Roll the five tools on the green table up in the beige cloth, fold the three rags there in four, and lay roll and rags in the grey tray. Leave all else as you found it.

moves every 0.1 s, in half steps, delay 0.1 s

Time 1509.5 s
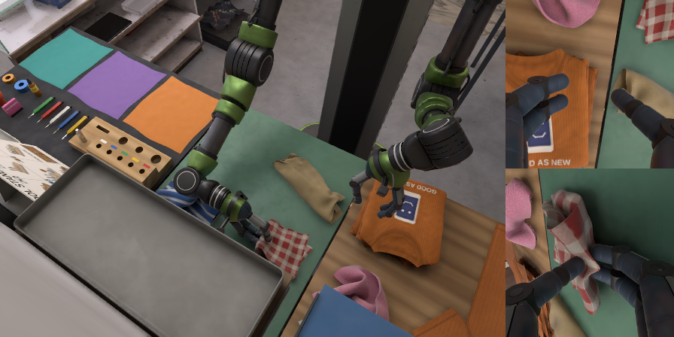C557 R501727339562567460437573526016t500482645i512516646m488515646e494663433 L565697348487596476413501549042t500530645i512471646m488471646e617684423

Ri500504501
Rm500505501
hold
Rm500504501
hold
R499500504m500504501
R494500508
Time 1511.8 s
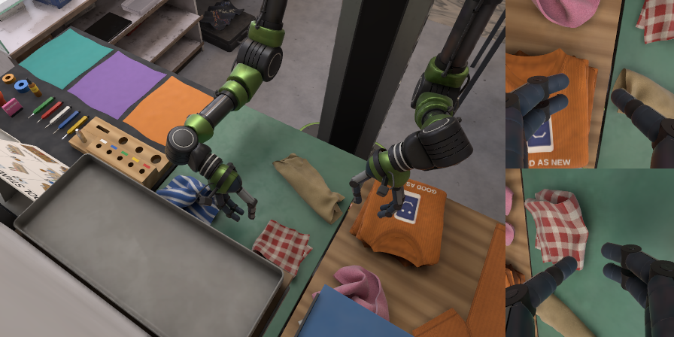C557 R488713352536586463418548533024t500479646i512520647m488521647e501675451 L565697348487596476413501549042t500530645i512471646m488471646e617684423

hold
R500494503502500501500
hold
hold
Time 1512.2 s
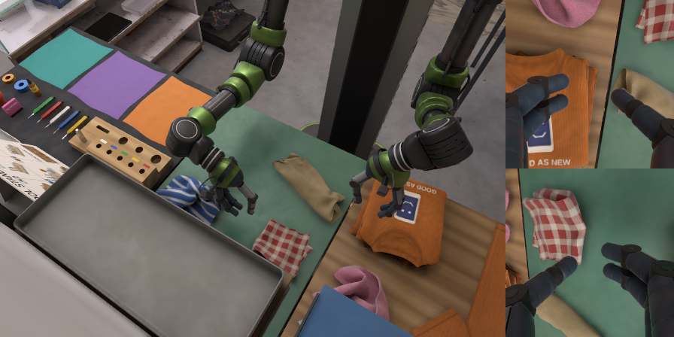C557 R488711352533587464417545533024t500479646i512520647m488520647e502675451 L565697348487596476413501549042t500530645i512471646m488471646e617684423

B500499500
B500491500
B500477500
L496498505500500500500 B499461500
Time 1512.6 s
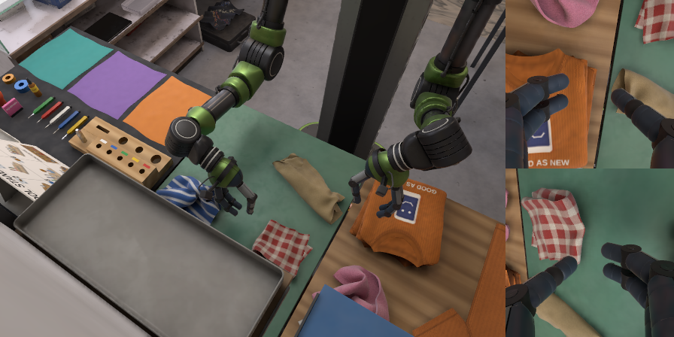C557 R486711354532588464417544534024t500479646i512520647m488520647e498675453 L563697349486596476413500549042t500530645i512471646m488471646e613684425

B499449500
B499443500
B499443500
B499449500
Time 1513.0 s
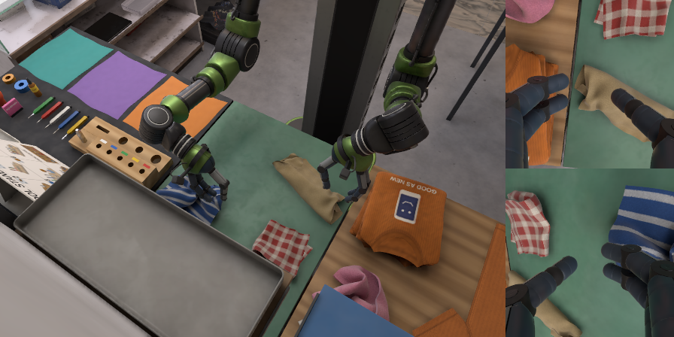C557 R465711366533587464417545533024t500479646i512520647m488520647e479675464 L541697361487596476413501549042t500530645i512471646m488471646e594684436

B499460500
B499476500
hold
L510500497
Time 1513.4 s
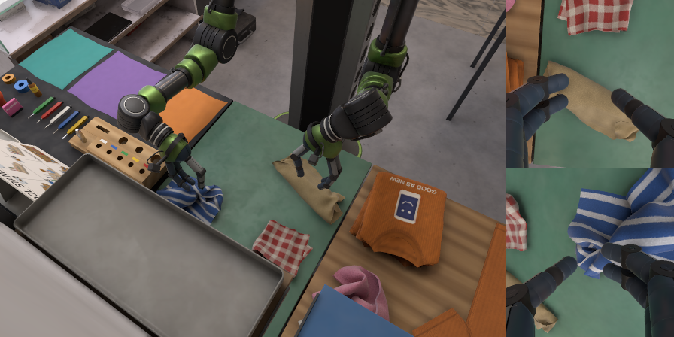C557 R455711372533587464417545533024t500479646i512520647m488520647e469675470 L531697367487596476413501549042t500530645i512471646m488471646e584684442

hold
hold
hold
hold
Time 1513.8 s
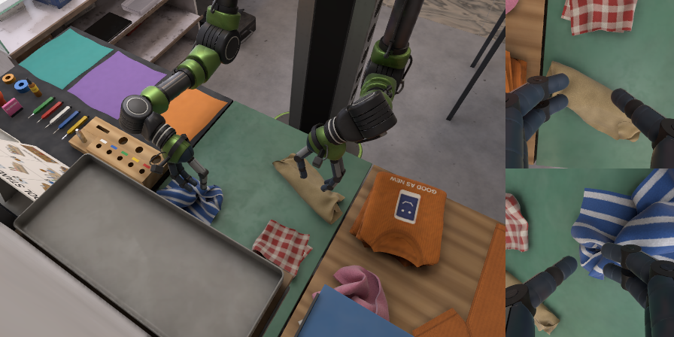C557 R456711371533587464417545534024t500479646i512520647m488520647e470675470 L533697366487596476413500549042t500530645i512471646m488471646e585684442

hold
hold
hold
R496492515502502507500t500494500i500507500m500506500 L478502509i500501500
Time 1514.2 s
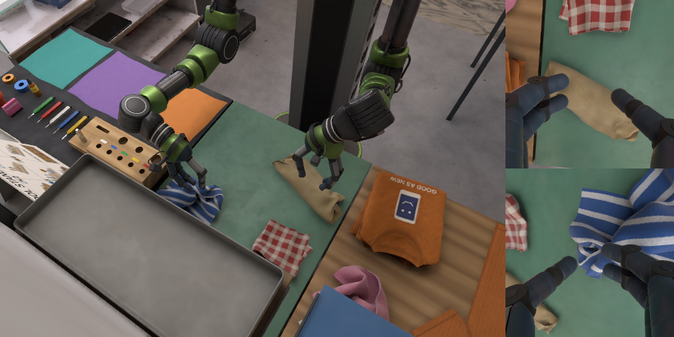C557 R456711371533587464417545533024t500479646i512520647m488520647e469675470 L533697367487596476413500549042t500530645i512471646m488471646e584684442

R491486528502502514500t500493500 L452504517500498500500t500496499i500504499m500504499
R487482540504504518500m500506500 L432506524500496500500t500498500i500502500m500502500
R487482543504504521500 L428508526t500496499i500503499m500504499
R486484542504504521500 L429510524500496500500t500500501i500499501m500500501
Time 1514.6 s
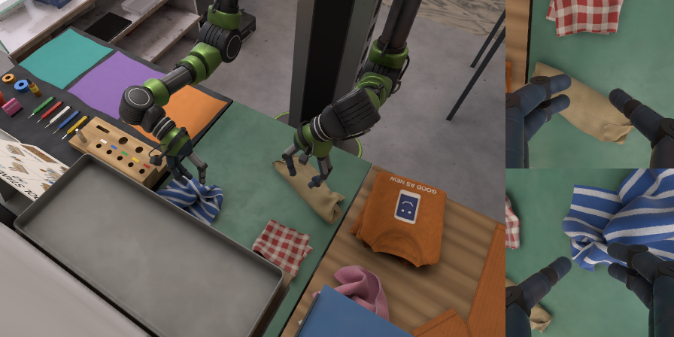C557 R454709376524591465414537536037t500472646i512526647m488526647e472678474 L523698370488596476412501548037t500528645i512474646m488473646e583684442

R487488540504504521500 L430510522t500496500i500503500m500503500
R488490539506504519500 L430510522499496502500t500501501i500499501m500499501
R491492538506504519500 L430512522
R491496538505506519500 L432512524499496502500
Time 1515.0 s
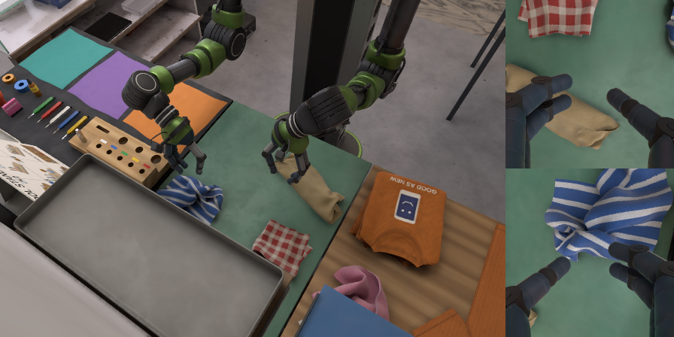C557 R451707383512594467411525539038t500472646i512527647m488527647e475680479 L511700373488596475411501546036t500527645i512474647m488474647e580684441

R494498538505506519500 L433514522i500499500m500499500
R494498538508508519500 L433514519
R495498536508508519500 L433516519500498503500
R493500535508508519500 L433516519
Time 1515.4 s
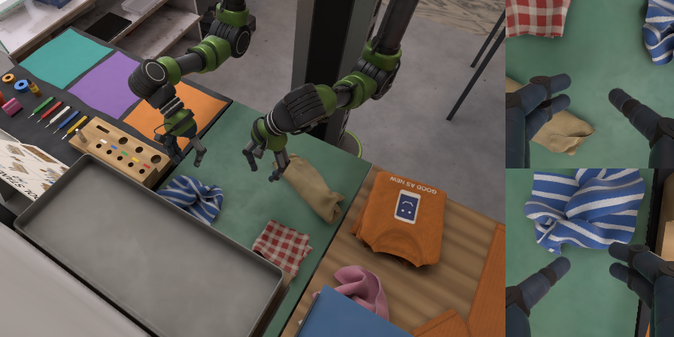C557 R449707390500596471411513544038t500472646i512527647m488527647e478682483 L499703377489596475410501544037t500528646i512473647m488473647e577683439

R493500535507508518500 L433516519500496503500
R495500536507508518500 L434516518
R497500533505508516500 L438518518
R497500523504506511500 L458512513
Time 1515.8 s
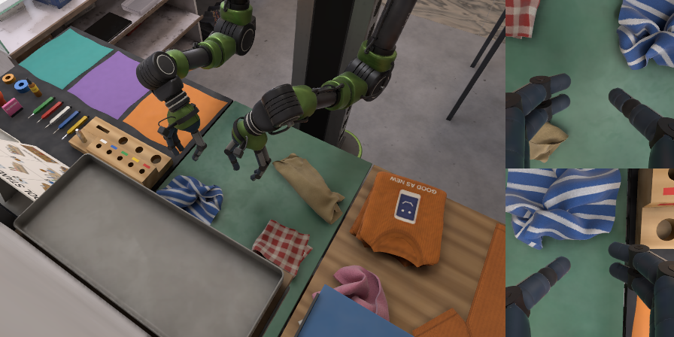C557 R448707396488596475412502548038t500472646i512527647m488527647e481683488 L487706379488596475410500543038t500528646i512473647m488473647e572683438

hold
hold
R502498501502500501500
L502498501
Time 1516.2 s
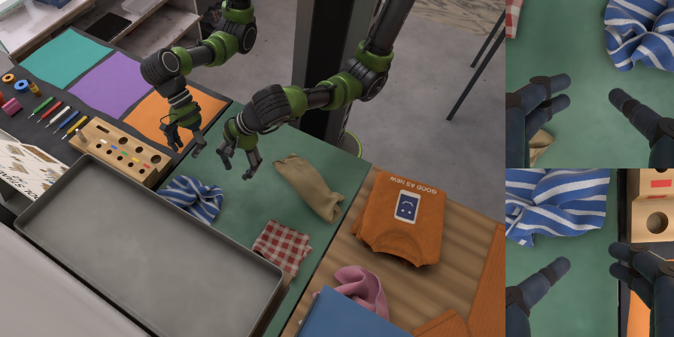C557 R448707397486596476413499549038t500472646i512527647m488527647e482683488 L484707380488596475410500543038t500528646i512473647m488473647e571682437

hold
R503500500 L503498500
R510504497502508497500 L512496494500504500500
R515508494505516494500 L521494489500510497500
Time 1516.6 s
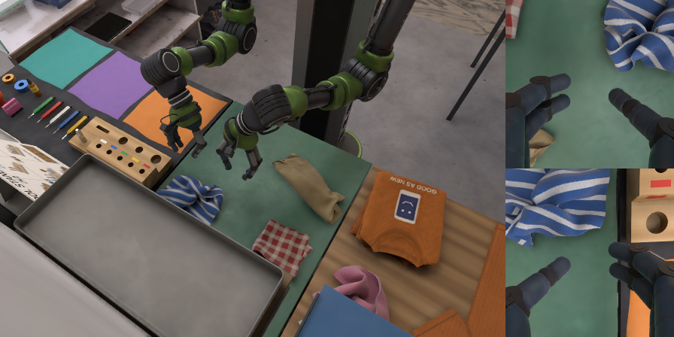C557 R448707397486596477413499550038t500472646i512527647m488527647e482683488 L485707380488596475410500543038t500528646i512473647m488473647e571682437

R520512490508524493500 L530494483498514496500
R522514487508524493500 L533494480498514496500
R525516487508526493500 L533494480498514496500
R525518487506524492500 L533492480498516496500
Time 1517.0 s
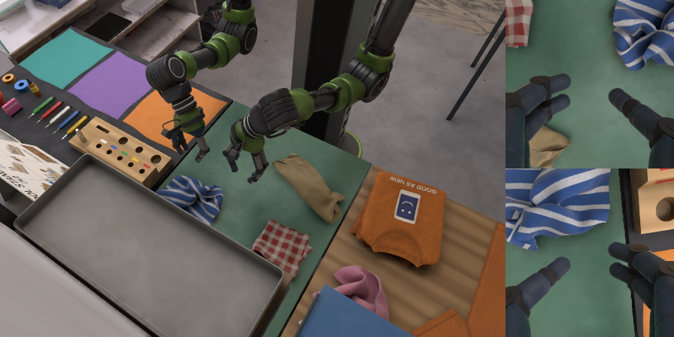C557 R451710395487598484421500562038t500472646i512527647m488527647e483683487 L490706377488596475414502551038t500528646i512473647m488473647e572682436

R524520488507526490500 L532492481498516496500
R525520487509524492500 L533492480498516496500
R525520487509526492500 L533494480498516496500
R529522485508526493500 L533494480498516496500
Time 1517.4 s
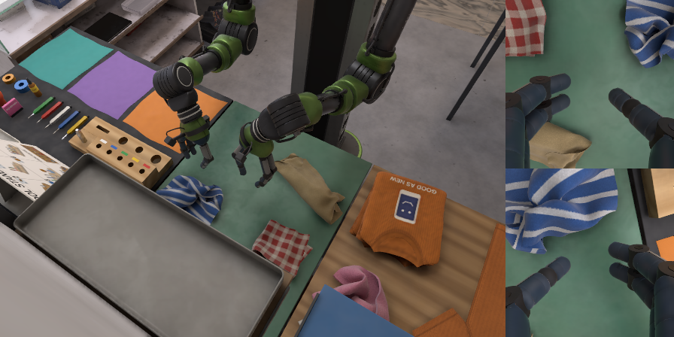C557 R456714392490599491432500573038t500472646i512527647m488527647e483683486 L495705373488596475419505559038t500528646i512473647m488473647e572682434

R530526483509526494500 L533494480498518496500
R536528479511524496500 L533494480498518493500
R535530477512524494500 L533494480498520493500
R537532475512524494500 L533494477498522493500
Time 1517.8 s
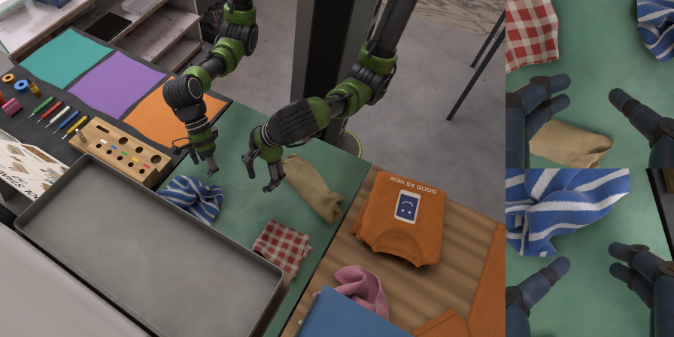C557 R461719389493600498444497583038t500472646i512527647m488527647e484682484 L501704369488596475426508567038t500528646i512473647m488473647e572682432

R530532477514526495500 L533494477496522495500
R523530483512524497500 L531494479495522494500
R513526490508518496500 L529494482494522495500
R506522495 L528494483492522497500
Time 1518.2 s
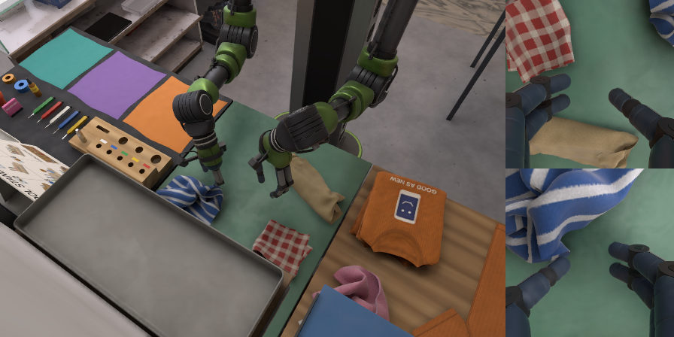C557 R466724386496600507456492589038t500472646i512527647m488527647e484681479 L506704365487596474436512576038t500528646i512473647m488473647e572681430

R503520500 L524496485490522497500
R502520501 L521496486491520496500
L514498491494514498500
hold
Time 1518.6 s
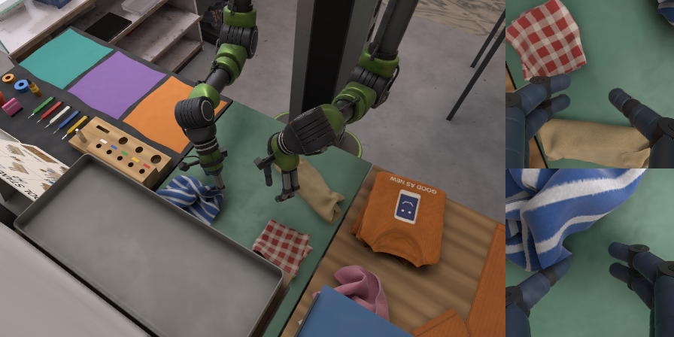C557 R466728385497600507457492590038t500472646i512527647m488527647e484681480 L510703362486595471446517583038t500528646i512473647m488473647e573681429

hold
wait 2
R500502503
R500506503
R500508503
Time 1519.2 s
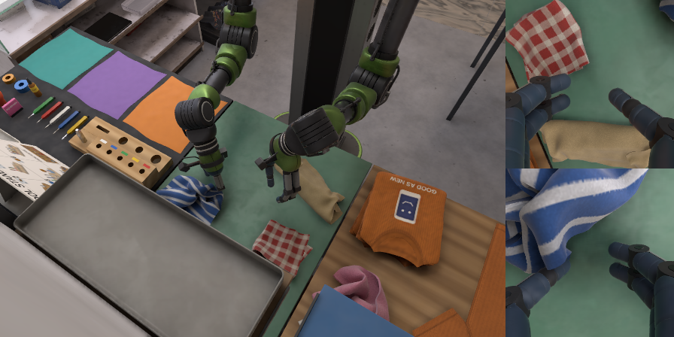C557 R466728385497600507457493590038t500472646i512527647m488527647e484681480 L510703362485595471447517583038t500528646i512473647m488473647e573681429

R500508500
hold
R500506503502500501500
hold
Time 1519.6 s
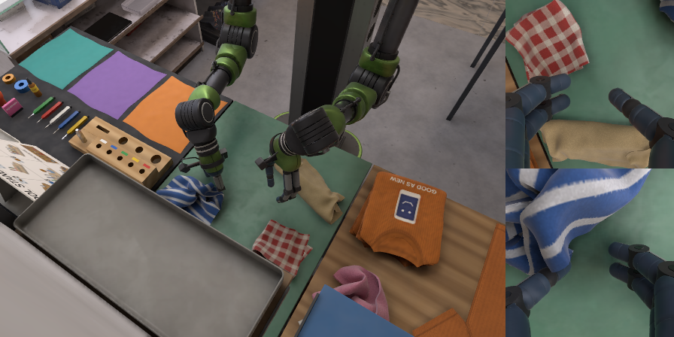C557 R466729385497600506457493590037t500473645i512527647m488527647e484681480 L510703362485595471447517583038t500528646i512473647m488473647e573681429

hold
hold
R506504512
R510504520
R517504528
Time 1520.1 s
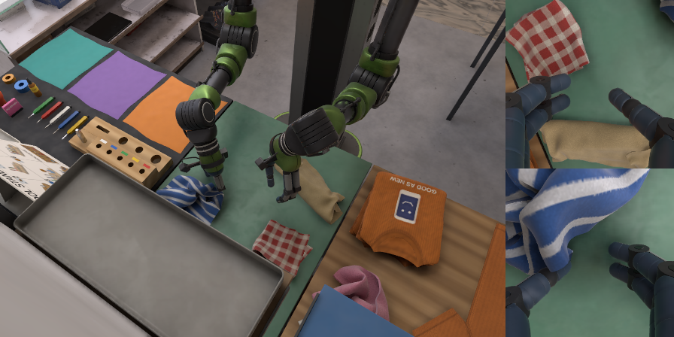C557 R466729386497600506457493590037t500472645i512527647m488527647e485682481 L510703362485595471447517583038t500528646i512473647m488473647e573681429

R519504532t500498501
R520504533
R520504533
R521506536
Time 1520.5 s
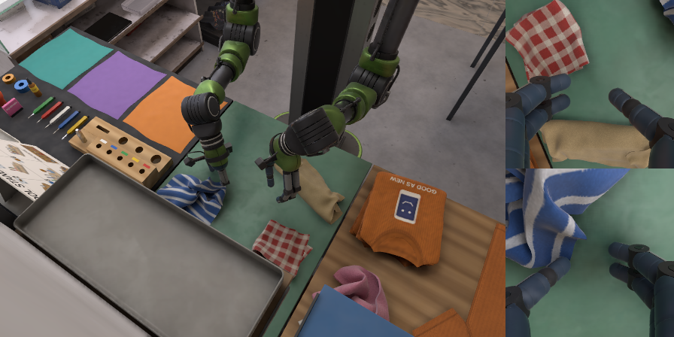C557 R469729391497600506457493590038t500472645i512527647m488527647e487683486 L510703362485595471447517583038t500528646i512473647m488473647e573681429

R524506538
R524506541
R527506541
R524506538
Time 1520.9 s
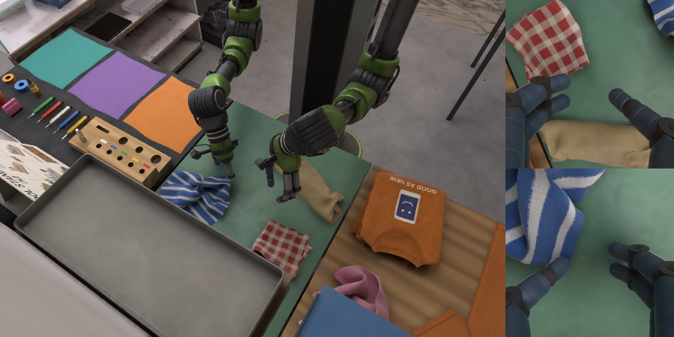C557 R473729396497600506457493590038t500471646i512527647m488527647e488684490 L510703362485595471447517583038t500528646i512473647m488473647e573681429

R519504532
R512502524t500500501
R507498518
R505494514
